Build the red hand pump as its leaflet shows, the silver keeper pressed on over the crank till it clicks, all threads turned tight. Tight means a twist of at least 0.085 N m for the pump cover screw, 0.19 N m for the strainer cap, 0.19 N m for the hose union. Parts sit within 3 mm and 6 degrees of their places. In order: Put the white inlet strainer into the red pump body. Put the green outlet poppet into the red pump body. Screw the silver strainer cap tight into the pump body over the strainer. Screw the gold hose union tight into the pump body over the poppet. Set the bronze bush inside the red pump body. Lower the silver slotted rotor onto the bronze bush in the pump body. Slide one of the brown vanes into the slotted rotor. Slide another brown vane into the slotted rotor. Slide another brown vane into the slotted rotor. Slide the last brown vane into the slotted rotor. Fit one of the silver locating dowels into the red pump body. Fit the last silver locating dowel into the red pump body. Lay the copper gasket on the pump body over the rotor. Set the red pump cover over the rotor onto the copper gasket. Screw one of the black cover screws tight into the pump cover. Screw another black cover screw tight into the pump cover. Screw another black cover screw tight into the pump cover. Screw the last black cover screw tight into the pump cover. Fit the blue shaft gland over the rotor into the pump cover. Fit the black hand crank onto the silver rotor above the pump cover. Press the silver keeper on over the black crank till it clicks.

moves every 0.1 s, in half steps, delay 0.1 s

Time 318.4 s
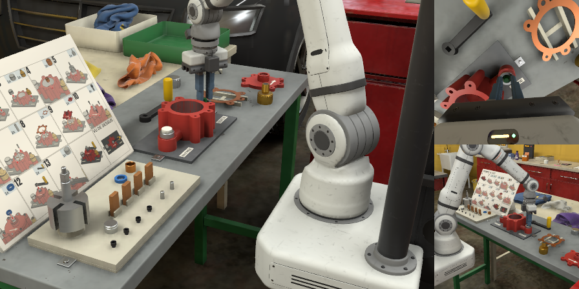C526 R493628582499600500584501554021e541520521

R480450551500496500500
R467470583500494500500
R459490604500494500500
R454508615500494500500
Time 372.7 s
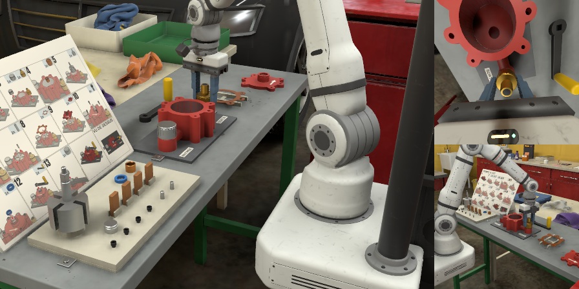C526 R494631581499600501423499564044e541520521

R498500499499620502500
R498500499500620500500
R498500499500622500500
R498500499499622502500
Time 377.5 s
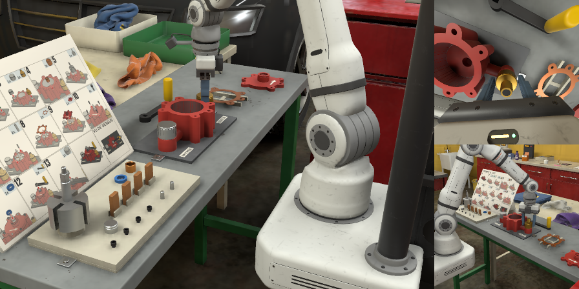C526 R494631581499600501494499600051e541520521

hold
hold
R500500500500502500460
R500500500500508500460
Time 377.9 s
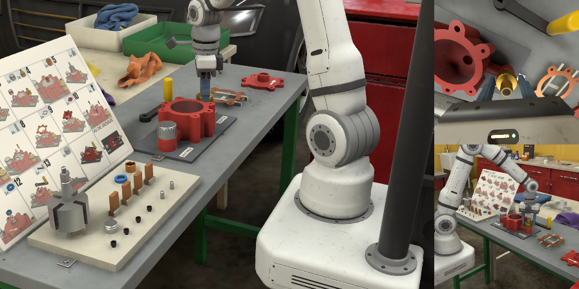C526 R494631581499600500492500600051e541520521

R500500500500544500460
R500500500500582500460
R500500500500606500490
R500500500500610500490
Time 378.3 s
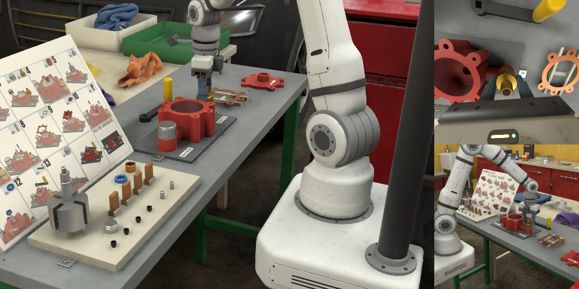C526 R494631581499600500529500596043e541520521

R500500500500612500490
R500500500500612500500
R500500500500612500500
R500500500500608500500
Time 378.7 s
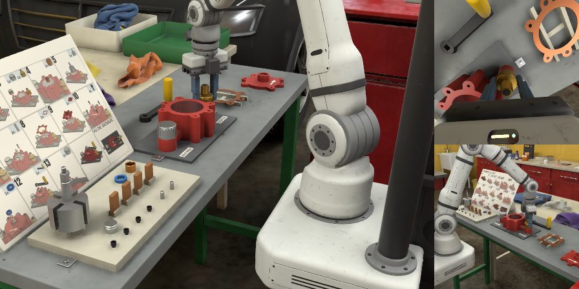C526 R494631581499600501588501548043e541520521

R500500500500588500500
R500500500499566502500
R500500500499554502500
R500498500499552502500
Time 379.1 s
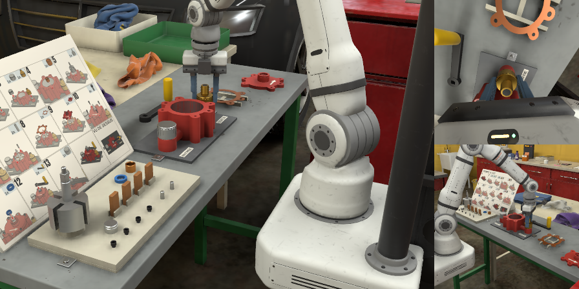C526 R494631581499600501600501493043e540520521

R500500500500490500500
hold
hold
hold
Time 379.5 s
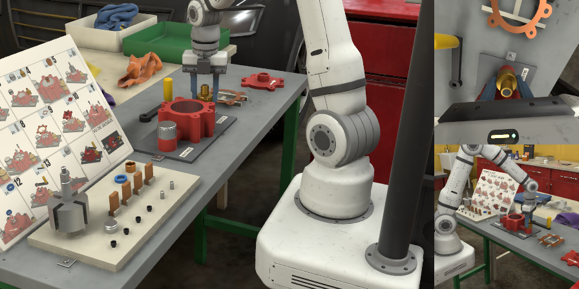C526 R494631581499600501600501492043e540520521

hold
R500500500500516500500
R500500500500530500500
R500500500502526501500
hold
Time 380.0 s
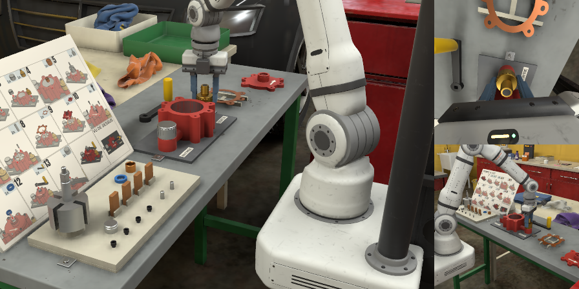C526 R494631581499600501599501483043e540520521

R500500500500504500500
R500500500500504500500
hold
hold
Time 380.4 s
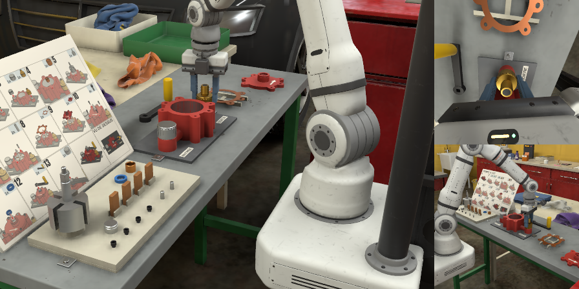C526 R494631581499600501598501479043e541520521

R500500500500502500510
R500500500500502500506
hold
hold
hold
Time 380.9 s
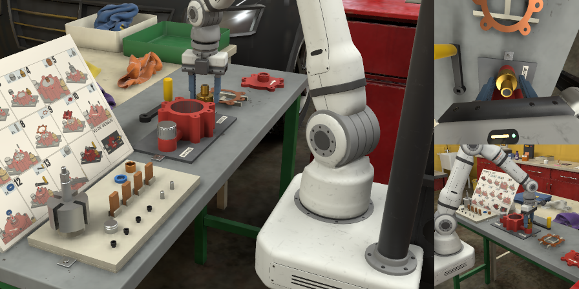C526 R494631581499600501598501478051e540520521

hold
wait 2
R500472500499500502500
R498446499498500503500
R496432495
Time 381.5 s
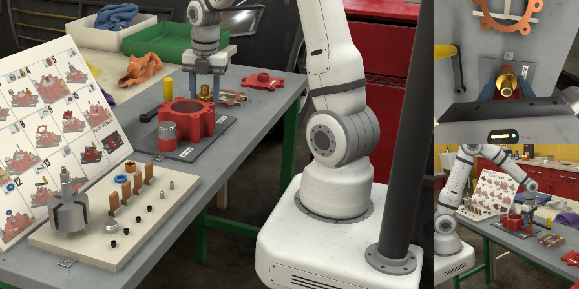C526 R494630581499600501598501478049e541520520

R492442483
R475460449
R461476412
R449486386500502500500
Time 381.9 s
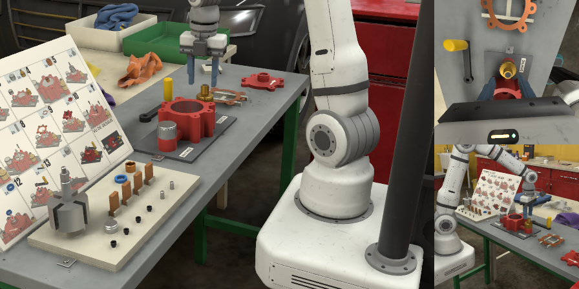C526 R491618577498600500597502478049e545517514

R443488380
R442492377
R442492374
R442494374
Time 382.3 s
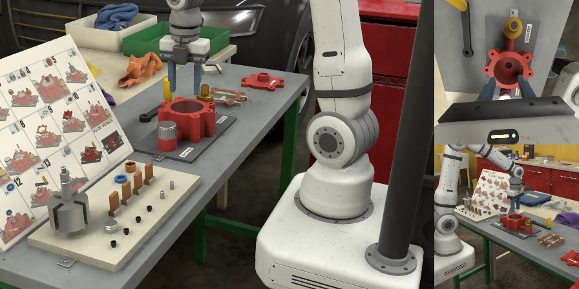C526 R481616554498600501597502477049e547515504

R442498374497502501500
R442502374
R442508377
R442518377
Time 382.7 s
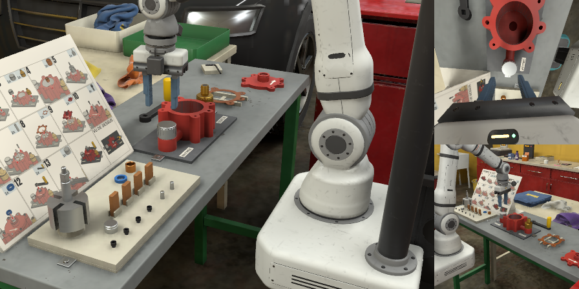C526 R469615528498600500597502476049e546514498

R445532384499502502500
R454550403
R468564431
R482564461
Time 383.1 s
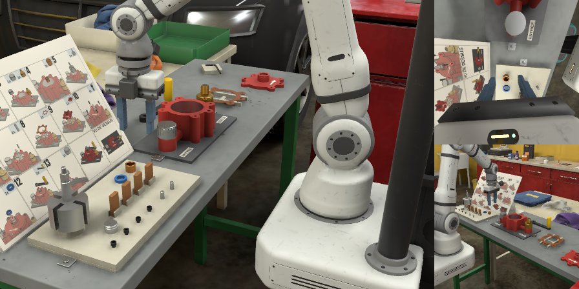C526 R459621506498600501597502475049e539516495

R492554483
R497532493
hold
hold
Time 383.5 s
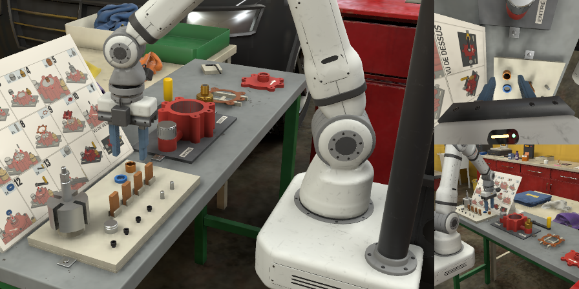C526 R456632500498600500597502475049e531518494

hold
R501510503498502499485
R501520503
R502524501
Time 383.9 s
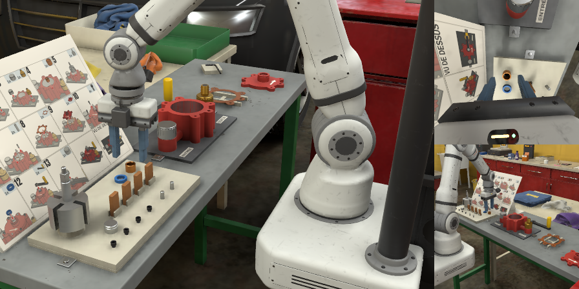C526 R456633500497600499597502475045e531518494

R500518500
R501510498
hold
R500500500
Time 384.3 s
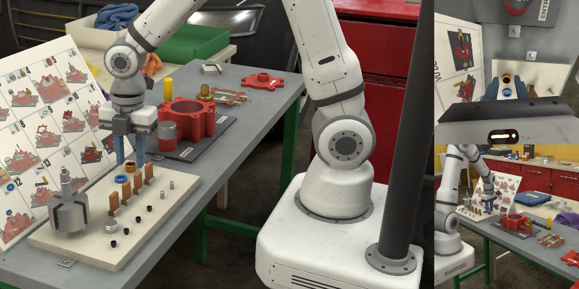C526 R456637500498600499597502474034e528519494

hold
hold
R500500500501500498466
hold
R500500500500500500500
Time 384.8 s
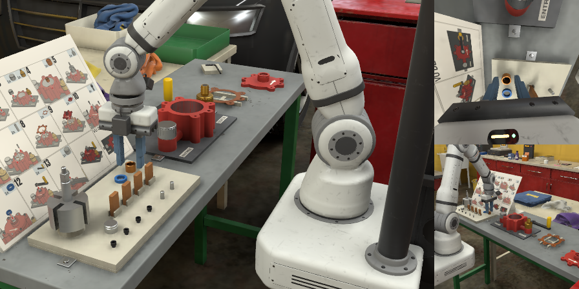C526 R456637500499600500597501474031e528519494

hold
hold
hold
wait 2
R502474501
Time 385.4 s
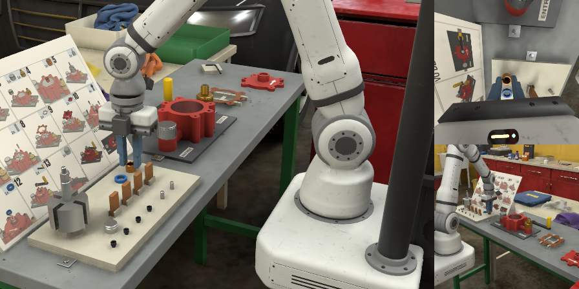C526 R456637500498600499597502474021e528519494

R503450507501500498500
R515434533
R529438563
R545450594
